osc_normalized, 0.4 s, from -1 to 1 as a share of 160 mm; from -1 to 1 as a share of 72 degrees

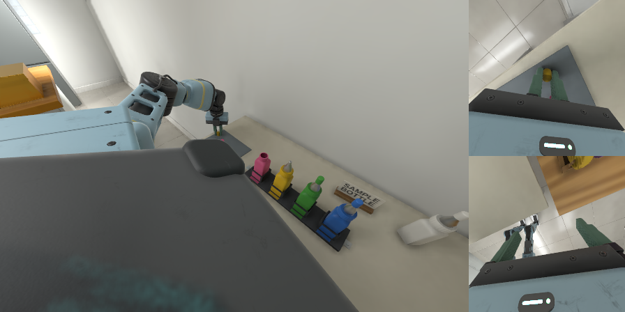R 352 -363 251, 0 -1 -100, 0 -100 1, 110. L 418 701 20, -1 1 -100, 81 -58 -1, 17. Base. Head 58 47. Camera 133 68 560, 36 59 -73, 85 -52 0

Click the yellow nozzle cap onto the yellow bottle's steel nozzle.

[0.000, 0.000, 0.000, 0.000, 0.000, 0.000, -1.00, 0.033, -0.325, 0.263, 0.001, -0.001, 0.053, 1.00, 0.000, 0.000, 0.000, 0.000, 0.000]
